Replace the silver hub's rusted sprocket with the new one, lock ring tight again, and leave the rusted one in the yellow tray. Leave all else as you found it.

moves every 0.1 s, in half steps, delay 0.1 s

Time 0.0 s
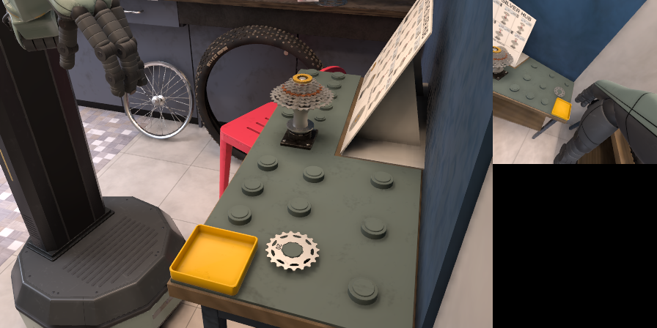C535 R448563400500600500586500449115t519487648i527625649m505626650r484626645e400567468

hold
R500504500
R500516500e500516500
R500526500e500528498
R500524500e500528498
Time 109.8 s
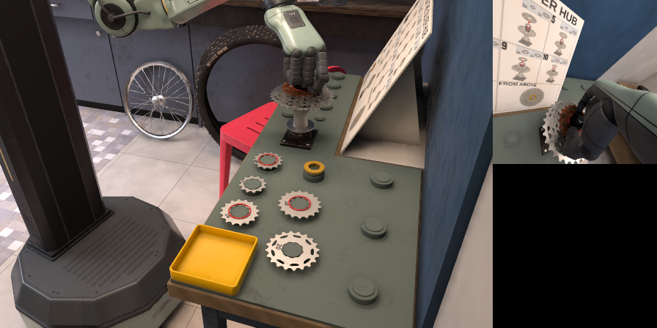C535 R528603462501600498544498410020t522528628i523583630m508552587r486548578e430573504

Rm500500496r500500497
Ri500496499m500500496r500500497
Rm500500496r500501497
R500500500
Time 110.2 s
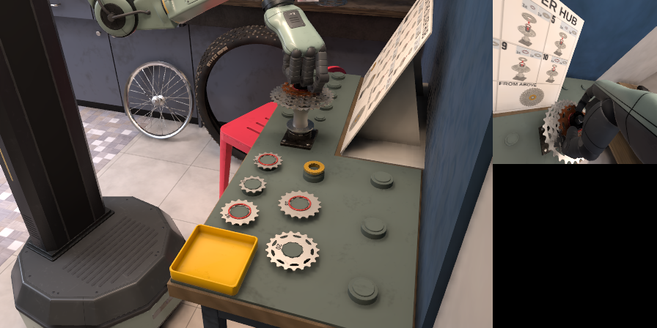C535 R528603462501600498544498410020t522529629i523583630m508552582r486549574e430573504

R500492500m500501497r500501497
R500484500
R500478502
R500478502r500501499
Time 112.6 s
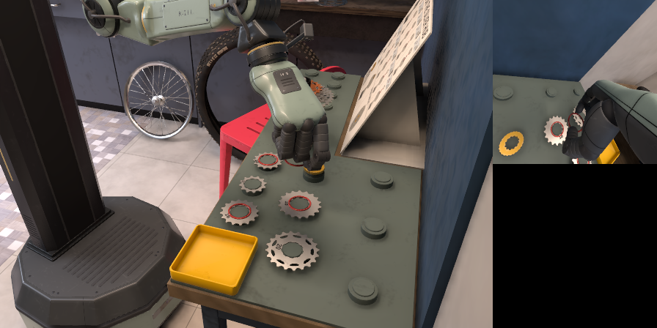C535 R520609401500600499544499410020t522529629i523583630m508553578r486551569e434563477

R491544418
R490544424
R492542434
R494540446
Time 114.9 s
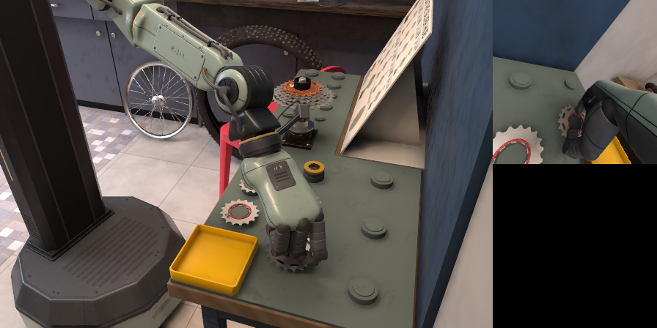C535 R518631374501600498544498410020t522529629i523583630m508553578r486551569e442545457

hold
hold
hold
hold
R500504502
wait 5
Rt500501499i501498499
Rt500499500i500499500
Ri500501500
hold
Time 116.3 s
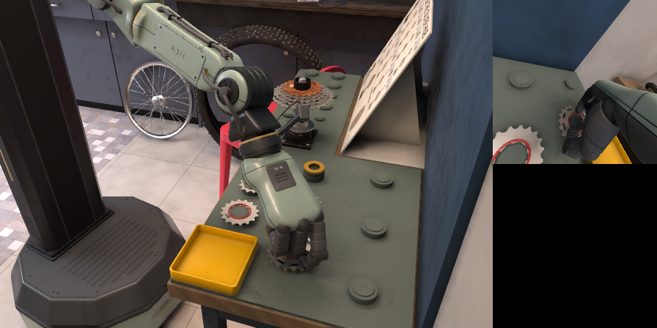C535 R518631374501600498544498410020t522529629i523583630m508553578r486551569e442545457

Rt500498500i500502500
Ri499503500
Rt500495500i499505500
Rt500496501
Rt500496501i499504501
hold
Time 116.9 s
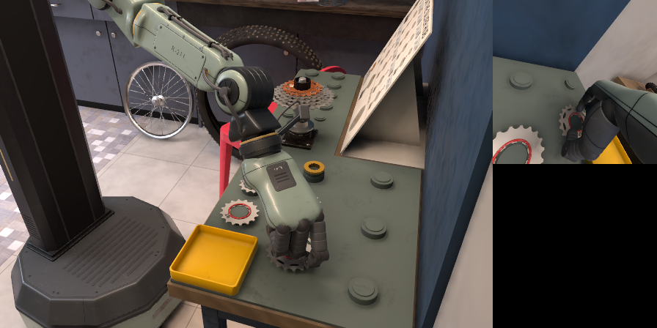C535 R518631374501600498544498410026t522525628i522587630m508553578r486551569e442545457

R498496500
R498486500t500501500i500499500m500499511r500498510
R500470500t501505499i501495499m500499509r500498508
R502452500t501511498i502490497m500500504r500499504
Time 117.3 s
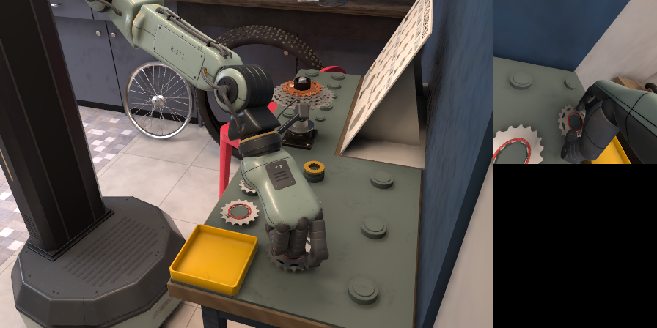C535 R517630375501600498544498410028t522523629i522589631m508553580r486550571e441546458

R500452500t500501500i500501500m500501503r500500503
R500460500i499504501m500500503
R500476500t500495501
hold
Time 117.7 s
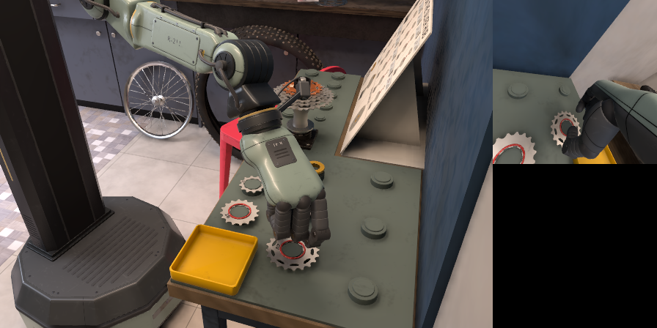C535 R518620375501600498544498410022t522528628i522586630m508552588r486549579e439550460

R500498500
Rt500499500
hold
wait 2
R502498498
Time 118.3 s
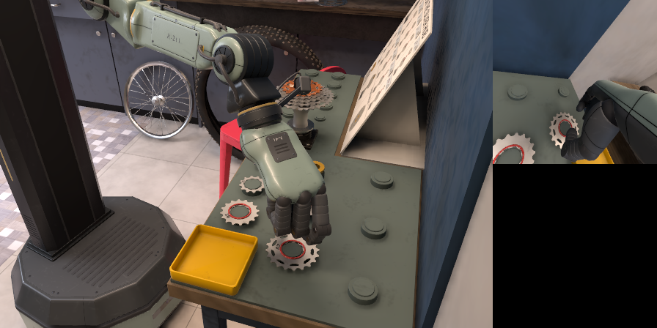C535 R517619375501600498544498410026t522525629i522588630m508552589r486549579e438550460

hold
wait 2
Rt500499501i500501502m500500501
Rt500494510i500509512m499501514
Rt501481518i503523519m499512537
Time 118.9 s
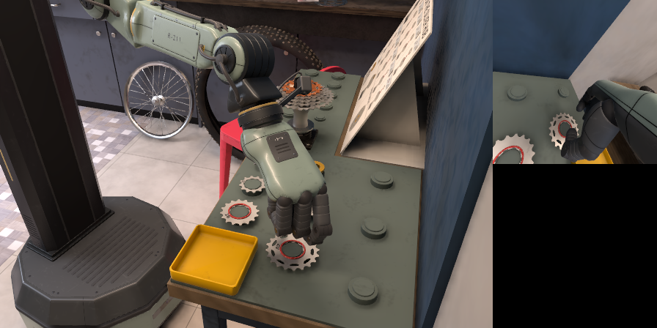C535 R518619374501600498544498410027t522525629i522589632m508552590r486549579e439550460

Rt500470517i503531515m499545554
Rt498470509i506526506m501569544
Ri505510501m502560522
Rt498493499i506504499
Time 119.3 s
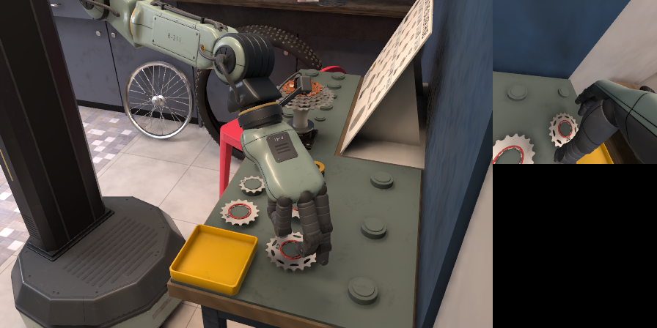C535 R518619374501600498544498410103t522492649i526623649m507605650r486549579e439550460

Rt498497499m501511499
hold
hold
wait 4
R498484502t500505501i500503499m500499500
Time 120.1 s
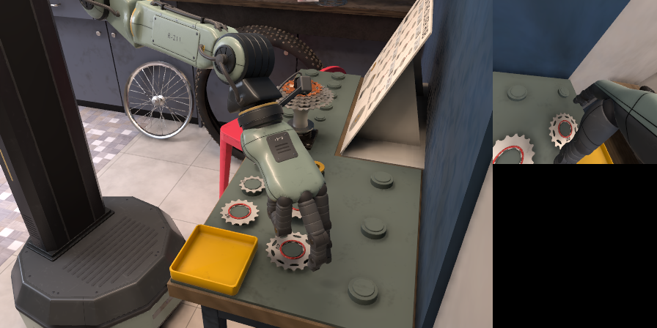C535 R518619374501600498544498410115t519487647i531620651m508626650r486549579e439550460

R498464502t500509501i500499499m500495500
R500440500t500512501i500496499m500492500
R502420500t500511501i500494499m500490501
R502408504t500511500i500495498m500489500
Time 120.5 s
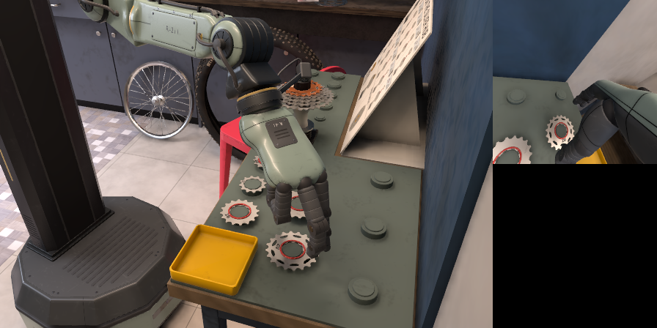C535 R517611374501600498544498410104t520495649i530617652m508621650r486549579e438551461

R502404512t500511500i500494499m500489500
R505416530t500505500i500492500m500489500
R508436554t500504500i500495500m500495500
R511462578t500503500i500496500m500495500
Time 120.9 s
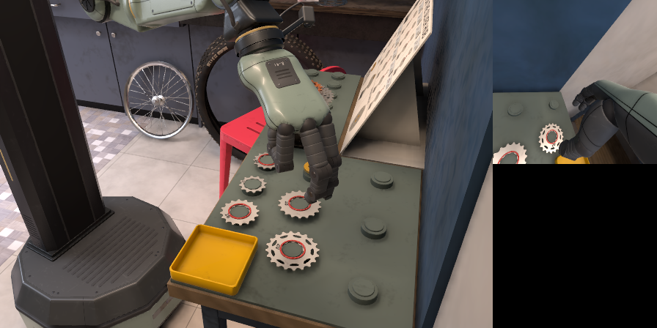C535 R518591378502600498544497410081t520508649i530608650m508608650r486549579e438552462

R515482595i500496500m500496500
R515494603502498504500t500499500i501500500m500499500
R515500605t500509500i500495500m500495500r500500499
R517502605t500501500i500499500m500499500r500500501
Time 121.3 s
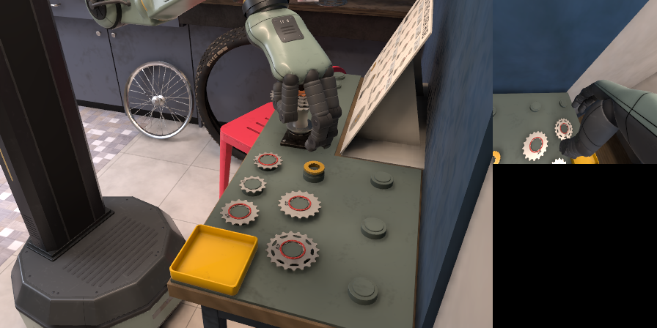C535 R521585397501600497544497410074t520510649i531603650m508602650r486549579e438558472

R517502605t500504500i500498500m500497500r500499500
R517502605504500502500t500497500m500501500r500500501
R517502605
R517500605502500504500
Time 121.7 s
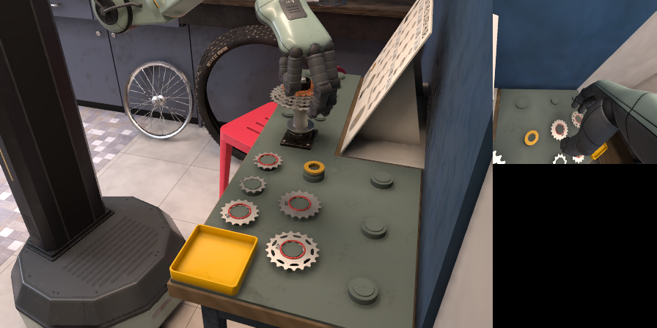C535 R524585421500600498544498410068t520513649i531602650m508600650r486548580e438564484

R515502605
R517502605t500499500
R517502603
R513502594502500502500
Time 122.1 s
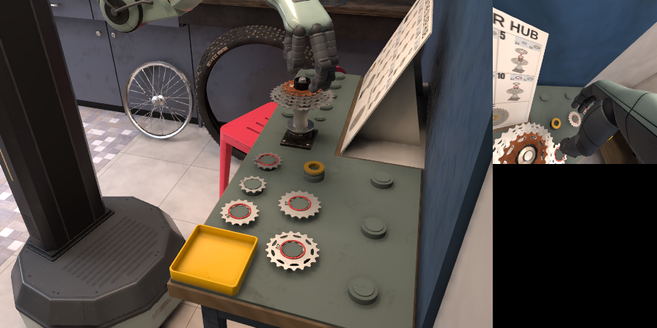C535 R527585444499600498544499410070t519512649i531602650m508601650r486549580e438567495

R511504580
R508518554502500502500
R505534530
R504540512
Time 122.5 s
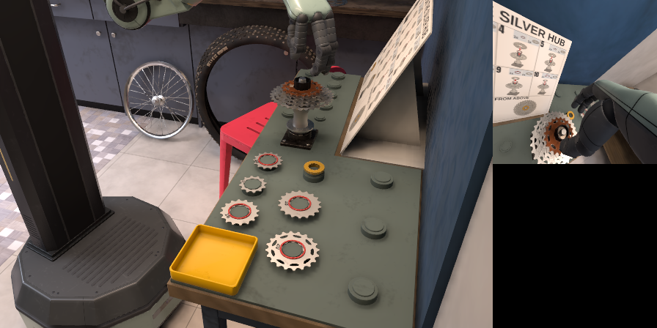C535 R530587461498600499544500410071t519511649i531602650m508601650r486549580e438568502

R502536502
R500528500
R500522500
R498522500
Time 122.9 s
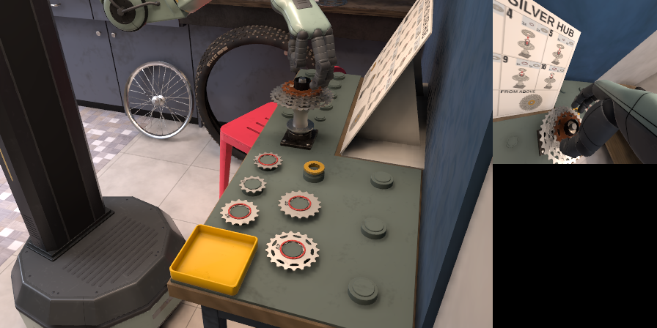C535 R530595463497600499544500410071t519511649i531602650m508601650r486549580e436569503

R498520500
R500512500
hold
hold
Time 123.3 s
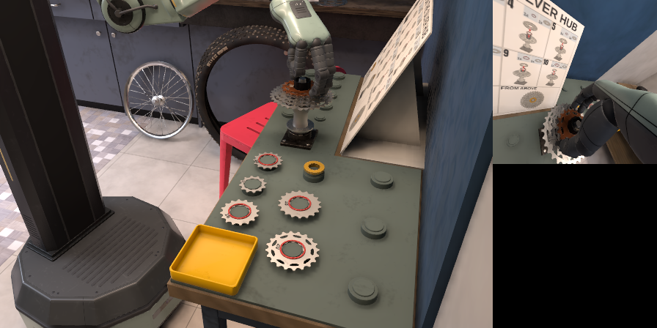C535 R530599463498600499544500410071t519511649i531602650m508601650r486549580e434570504

Ri500499500
Ri500495500
Ri500492500
Ri500490500
Rt500504500i500501500m500498500r500500499
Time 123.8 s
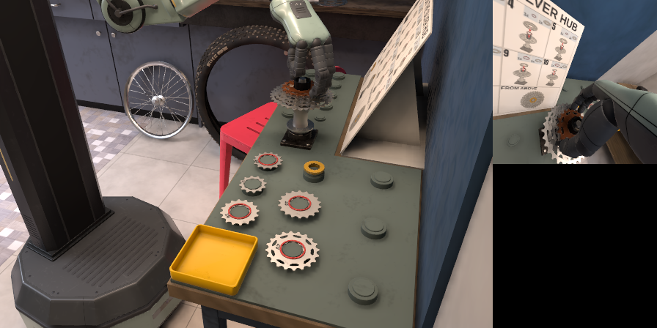C535 R530599463498600499544500410069t519511649i531596650m508601650r486549580e434570504

Rt500508500i499502500m500496500r500500497
Rr500500496
Ri500498500m500496500
R500502498t501506500i500496500m500495500r500501497
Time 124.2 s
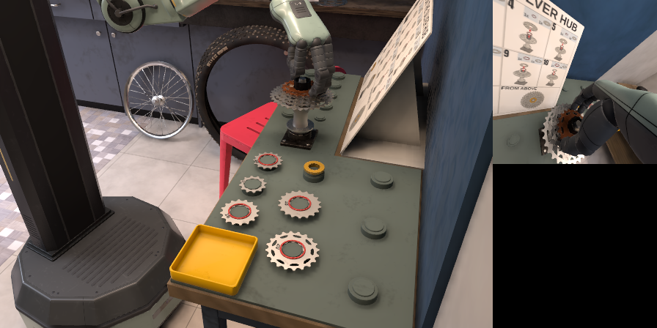C535 R530598463498600499544500410064t519515649i530597650m508600650r486549577e434570504

Rt501506499m500495499
Rt501507499i500496499m500494499r500501498
Ri500496499
Rr500500498
Rt500507499m500495499
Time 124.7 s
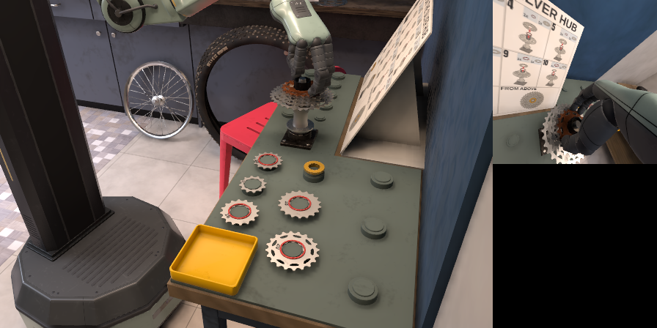C535 R530598463498600499544500410057t520518648i531592649m508597650r486550574e435570503

Rt500509499i500498500m500494499r500500498
hold
Rt501511499i500497500m500493499r500501498
hold
Rt501513499i500496500m500492499r500501498
hold
Rt501514498m499491498r500501498
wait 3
